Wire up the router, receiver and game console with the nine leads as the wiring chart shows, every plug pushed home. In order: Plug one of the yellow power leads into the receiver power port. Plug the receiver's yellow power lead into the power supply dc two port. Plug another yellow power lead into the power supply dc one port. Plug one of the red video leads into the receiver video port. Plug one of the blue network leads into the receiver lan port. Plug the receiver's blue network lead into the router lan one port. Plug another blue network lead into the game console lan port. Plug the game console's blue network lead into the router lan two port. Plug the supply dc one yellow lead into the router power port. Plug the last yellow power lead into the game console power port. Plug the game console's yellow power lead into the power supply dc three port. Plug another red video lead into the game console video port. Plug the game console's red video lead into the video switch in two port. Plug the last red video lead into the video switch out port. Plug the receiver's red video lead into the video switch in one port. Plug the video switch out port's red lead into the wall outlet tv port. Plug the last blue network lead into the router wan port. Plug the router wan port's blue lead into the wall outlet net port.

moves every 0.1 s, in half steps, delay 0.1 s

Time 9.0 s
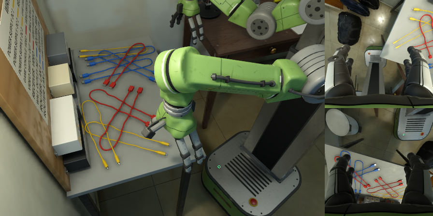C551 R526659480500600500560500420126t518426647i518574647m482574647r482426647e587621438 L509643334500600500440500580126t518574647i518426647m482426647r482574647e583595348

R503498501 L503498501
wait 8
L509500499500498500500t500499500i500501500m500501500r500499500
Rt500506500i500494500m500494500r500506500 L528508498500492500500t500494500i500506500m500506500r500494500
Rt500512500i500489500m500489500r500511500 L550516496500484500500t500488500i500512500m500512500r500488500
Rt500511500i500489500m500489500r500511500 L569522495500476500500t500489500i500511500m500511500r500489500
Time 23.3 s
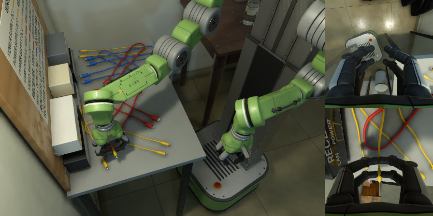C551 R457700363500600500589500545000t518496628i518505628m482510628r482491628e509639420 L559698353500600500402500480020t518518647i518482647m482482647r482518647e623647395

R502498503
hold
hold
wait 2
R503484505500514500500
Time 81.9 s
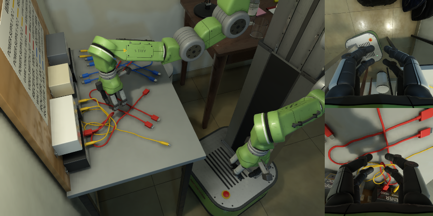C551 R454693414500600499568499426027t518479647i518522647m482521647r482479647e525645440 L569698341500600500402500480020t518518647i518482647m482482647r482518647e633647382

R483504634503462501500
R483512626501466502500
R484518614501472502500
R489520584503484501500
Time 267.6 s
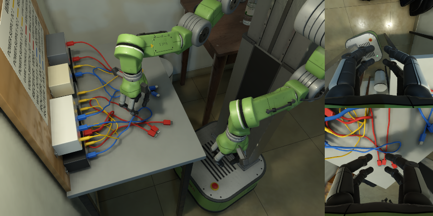C551 R479681393499600500556500583028t518478646i518522647m482522647r482478646e530636448 L555698353499600500402500480020t518518647i518482647m482482647r482518647e619648393

R534586475
R521562484
R509534492498500501500
R504514499
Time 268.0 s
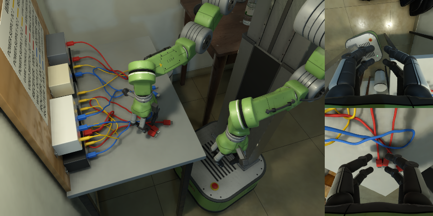C551 R486697388500600500554500584028t518478646i518522647m482522647r482478646e533645448 L555698352500600500402500480020t518518647i518482647m482482647r482518647e619648393

hold
hold
hold
hold
hold
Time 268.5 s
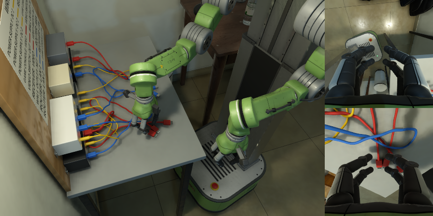C551 R486698388499600500554500584028t518478646i518522647m482522647r482478646e533646449 L555698352499600500402500480020t518518647i518482647m482482647r482518647e619648393

R499500503
hold
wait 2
R497504502504498507500t500504500i500495500m500496500r500505500
R489512502509496513500
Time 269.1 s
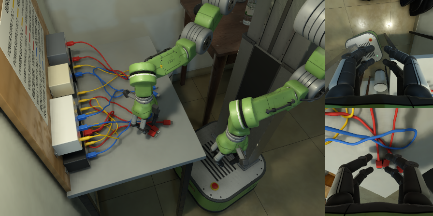C551 R486698388499600500554500584028t518478646i518522647m482522647r482478646e533646449 L555698353499600500402500480020t518518647i518482647m482482647r482518647e619648393

R487522502513496520500t500504499i500494498m500493498r500506498
R485526503514494524500t500517493i500475489m500474488r500525489
R491528504509496518500t500504499i500493498m500493498r500507498
R495526503504498509500t500512496i500483493m500483493r500517493
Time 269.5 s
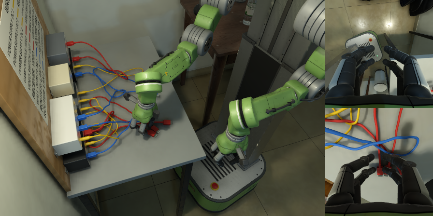C551 R482703389484598509550500587000t518491643i518506641m482506642r482493642e534648448 L555698352500600500402500480020t518518647i518482647m482482647r482518647e619648393

R498520501t500492504i500512506m500511505r500489505
R501514502i500513505m500512505r500489504
Rm500514506
Rm500516506
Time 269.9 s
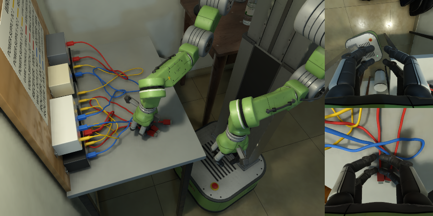C551 R482705389481598510550501587010t518486646i518512645m482507642r482487645e534648448 L555698353499600500402499480020t518518647i518482647m482482647r482518647e619648393

Rm500518507
Rm500520507
Rm500521508
R505506504
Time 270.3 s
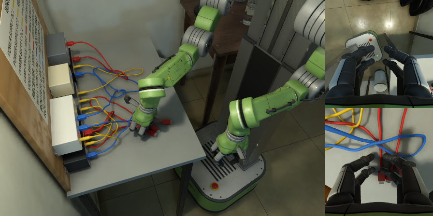C551 R481705389482598509550501587018t518483647i518517647m482511643r482483646e534648448 L555698353499600500402499480020t518518647i518482647m482482647r482518647e619648393

R502492503m500507503
R502484506
R502478506m500500499
R502486506m500494498
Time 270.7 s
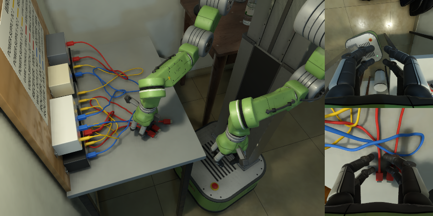C551 R482705389482598510550500587018t518483647i518517647m482525649r482483646e535648448 L555698352499600500402500480020t518518647i518482647m482482647r482518647e619648393

R501500509m500493498
R500512507
R501520502m500497499
R500518500
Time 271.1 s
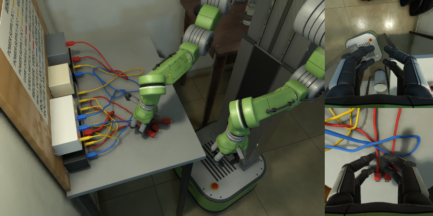C551 R482704391482598510550500587018t518483647i518517647m482519647r482483646e535648449 L555698353499600500402500480020t518518647i518482647m482482647r482518647e619648393

R501512502
hold
R501506502
hold
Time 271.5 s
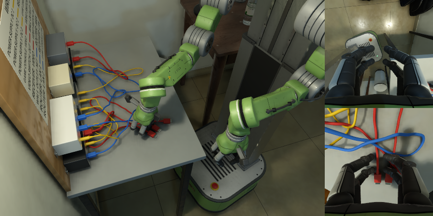C551 R482706391482598510550500587018t518483647i518517647m482518646r482483646e535649449 L555698353499600500402499480020t518518647i518482647m482482647r482518647e619648393

hold
Rt500502500i500499500
Rt500505500i500495500m500496500r500504500
Rt500505500
Rt500505500i500495500r500504500
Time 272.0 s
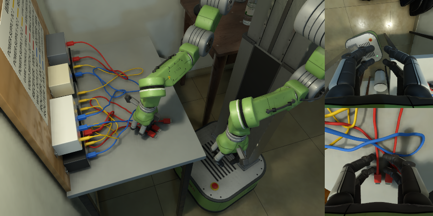C551 R482706391482598510550500587011t518487647i518514647m482517646r482485646e535649449 L555698353499600500402499480020t518518647i518482647m482482647r482518647e619648393

Rt500505500i500495500m500496500r500504500
Rt500505500i500495500m500496501r500504501
Rt500505500i500495500r500504501
Rt500505500i500495500m500495500r500505500
